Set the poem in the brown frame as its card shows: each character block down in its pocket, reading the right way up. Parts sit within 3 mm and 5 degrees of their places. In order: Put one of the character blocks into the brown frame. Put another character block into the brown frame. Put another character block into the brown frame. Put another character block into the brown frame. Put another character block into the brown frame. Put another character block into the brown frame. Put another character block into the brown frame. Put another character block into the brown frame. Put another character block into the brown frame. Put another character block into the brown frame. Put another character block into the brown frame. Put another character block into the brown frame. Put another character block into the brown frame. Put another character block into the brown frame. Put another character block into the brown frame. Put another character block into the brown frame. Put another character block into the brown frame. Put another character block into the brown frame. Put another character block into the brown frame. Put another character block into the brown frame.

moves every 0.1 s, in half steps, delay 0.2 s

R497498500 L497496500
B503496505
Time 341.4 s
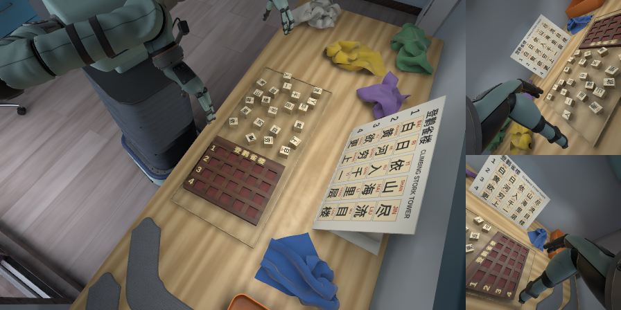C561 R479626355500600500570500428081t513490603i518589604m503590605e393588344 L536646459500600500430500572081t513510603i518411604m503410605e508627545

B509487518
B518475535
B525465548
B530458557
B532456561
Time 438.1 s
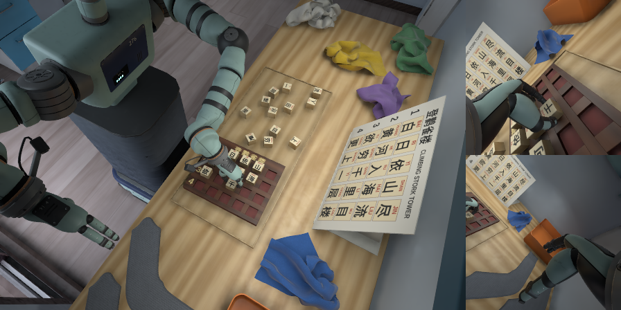C561 R435626284500600500588500452081t513490603i518589604m503590605e344601307 L499696336500600500411500546018t513482604i513440605m505462553e500631416

L498478504i500498500m500501504
L503466511500502500500m500502506
L506460521500508500500m500501506
L516472546500520500500m500500505
L525486573500532500500
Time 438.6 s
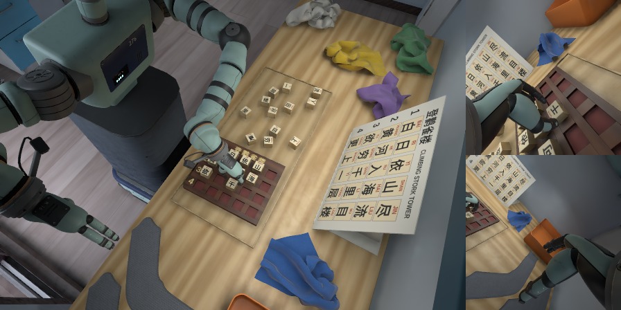C561 R435626284500600500588500452081t513490603i518589604m503590605e344601307 L500690337500600500412500548022t512485604i513437605m505464558e501628417

L531494591500540500500m500500502
L535498601500546500500e553496620
L535498604501548501500m500500501
L534498603501546501500
L533504596501542501500
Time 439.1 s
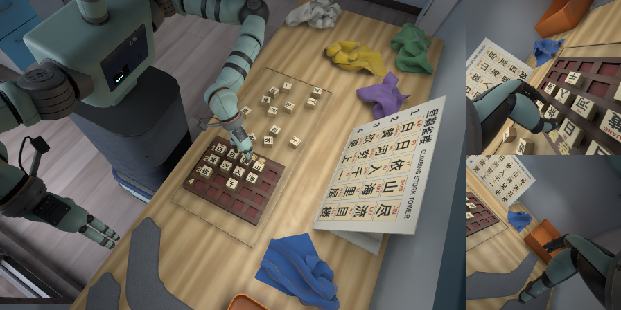C561 R435626284500600500588500452081t513490603i518589604m503590605e344601307 L508688359500600499434501575022t512485604i513437605m505464562e515625442

L529508583503538500500
L520506556501526499500
L512504530500512500500
L504502513501506501500
L500500506501502501500
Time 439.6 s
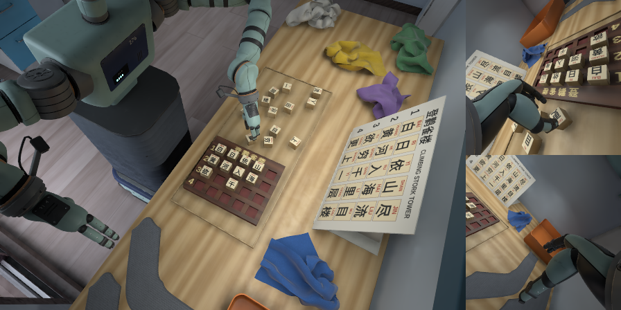C561 R435626284500600500588500452081t513490603i518589604m503590605e344601307 L515689379501600499461501592022t512485604i513437605m505464562e519624470

hold
hold
L499506501
L499516501
L500524503
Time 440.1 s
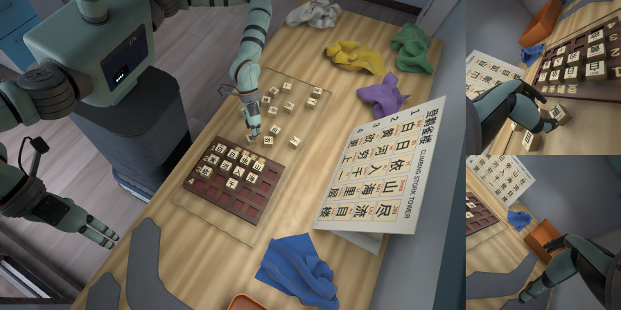C561 R435626284500600500588500452081t513490603i518589604m503590605e344601307 L515690380500600500463500593022t512485604i513437605m505464562e519624472

L500528503
L499524501
L499514501
hold
hold
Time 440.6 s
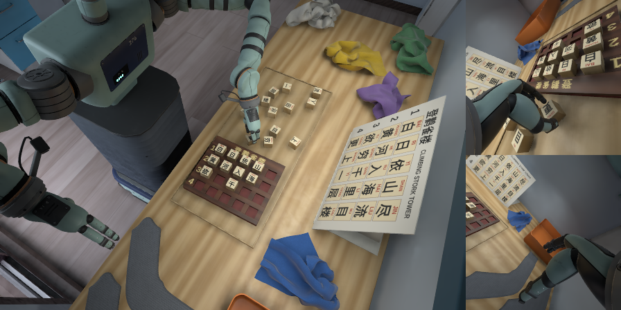C561 R435626284500600500588500452081t513490603i518589604m503590605e344601307 L515697380500600500463500593022t512485604i513437605m505464562e519629471

hold
L500498503t500495500i499505500
L500500503
hold
Lt500496500i500505500
L499496501t500498500
L499492501t501492498i502510498m500500498
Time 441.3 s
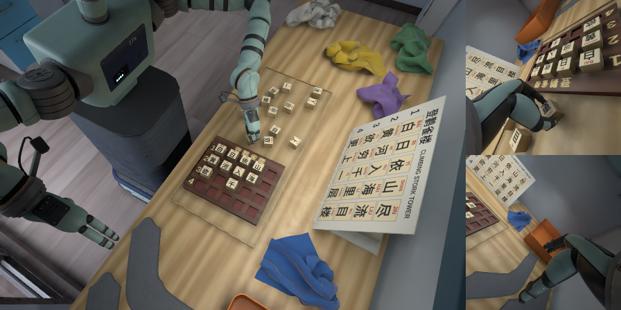C561 R435626284500600500588500452081t513490603i518589604m503590605e344601307 L515698380500600500463500593016t513481604i512440605m506464562e519630471

L497484500t501486496i502515495m500500497
L493474496500504500500t501484496i502515495
L476458481500512500500t501483496i502516496m500500497e502468479
L459446462500524500500i503515496m500500497
L439454439500536500500
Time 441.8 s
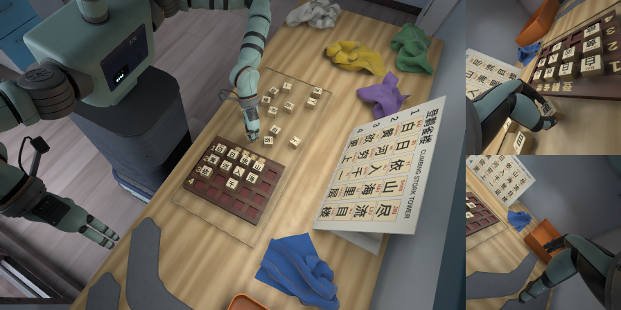C561 R435626284500600500588500452081t513490603i518589604m503590605e344601307 L514694378500600500465500594014t513480604i512443605m506464559e519628470

L423472421500546500500m500500497
L415488416500550500500
L415494416499550501500
L415496416499550501500t502484496i501516495m500500498
L415496416499550501500
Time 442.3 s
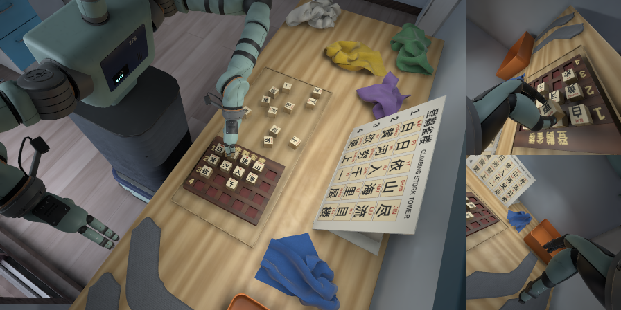C561 R435626284500600500588500452081t513490603i518589604m503590605e344601307 L495686359501600501503499600014t512480604i514443605m506464555e518623452

L421500423497546500500
L432504434497538500500m500499499
L454516458499526501500
L476526481499514501500
L492522494
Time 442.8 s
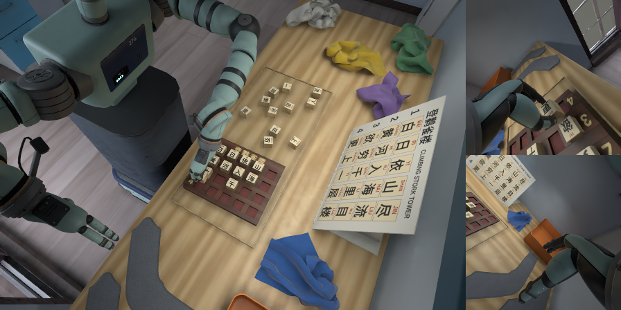C561 R435626284500600500588500452081t513490603i518589604m503590605e344601307 L474687338500600501544499590014t513480604i512443605m506463553e508629428

L497512500
L500506503
L500500503499500499500
hold
hold
